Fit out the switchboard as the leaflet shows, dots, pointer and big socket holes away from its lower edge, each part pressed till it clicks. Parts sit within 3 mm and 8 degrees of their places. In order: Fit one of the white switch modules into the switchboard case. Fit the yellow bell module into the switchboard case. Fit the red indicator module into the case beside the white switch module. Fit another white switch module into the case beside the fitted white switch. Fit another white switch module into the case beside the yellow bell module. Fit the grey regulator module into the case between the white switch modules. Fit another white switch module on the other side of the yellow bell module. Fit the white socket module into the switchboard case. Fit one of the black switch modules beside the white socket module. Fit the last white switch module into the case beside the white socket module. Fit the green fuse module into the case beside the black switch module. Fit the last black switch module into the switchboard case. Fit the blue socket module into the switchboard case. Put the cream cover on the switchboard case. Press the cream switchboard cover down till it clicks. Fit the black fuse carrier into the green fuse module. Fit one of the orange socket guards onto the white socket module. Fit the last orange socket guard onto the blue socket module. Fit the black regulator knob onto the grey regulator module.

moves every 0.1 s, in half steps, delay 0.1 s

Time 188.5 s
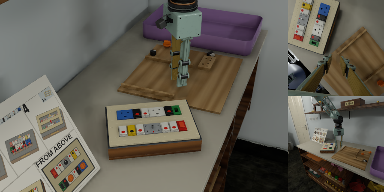C534 R529666524499600498467501594037e608510474

R563502620504484499500
R563506620504484499500
R564506617502486499500
R564506617502486499500
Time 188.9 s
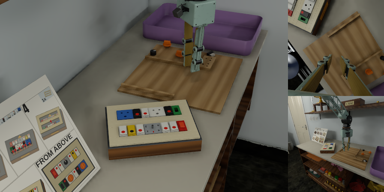C534 R542667548499600499456501590037e616512489

R564506617504486499500
R564508617504486499500
R563510620503484500500
R562512618503484500500
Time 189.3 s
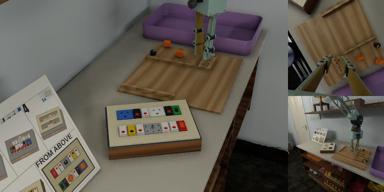C534 R555668573500600499447501585037e624518503

R560514612504486499500
R553520602504488499500
R543524578504490499500
R528526551503494500500
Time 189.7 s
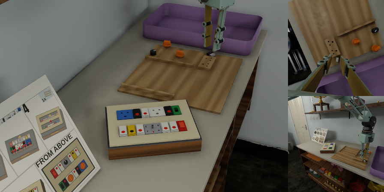C534 R567672595500600498439501579037e632527517

R512522523
R502520509
R499512498504500499500
R499508498
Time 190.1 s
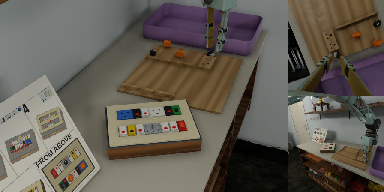C534 R569676600500600499437501578037e634533521

hold
hold
hold
hold
hold
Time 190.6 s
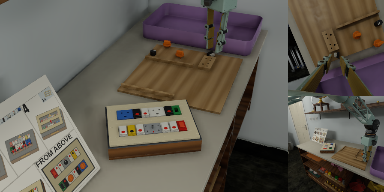C534 R569677600500600500437500578037e634533521

R500512500
R500522500
R500528500
R499524498
R499514498
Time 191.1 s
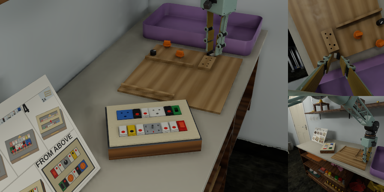C534 R569680600500600500437500578037e633535521

R500506500
hold
hold
R500500500500500500477
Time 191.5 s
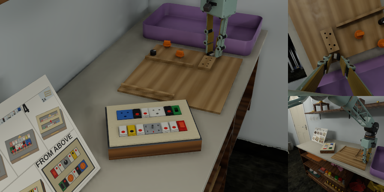C534 R569682600500600500437500578037e633536522

hold
hold
hold
hold
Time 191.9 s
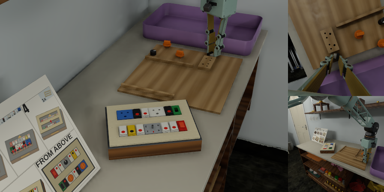C534 R569682600500600500437500578023e633536522

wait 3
R498484494500502500500
R495466484500508500500
R487454452500526500500
R481462420499546498500
